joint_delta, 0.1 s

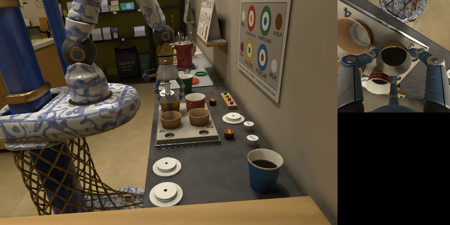R joints -12 19 1 139 -2 22 -73, 351 63 97, 0 -1 -100, 6 100 -1, 72, tips 0 -43 146, 39 22 146, -38 22 146. Torso joints 529. Base. Camera 369 -808 453, -3 90 -43, 100 -1 -9

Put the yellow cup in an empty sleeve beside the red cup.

R500500500500500500500501t500499500i501500500m499500500 B500500500
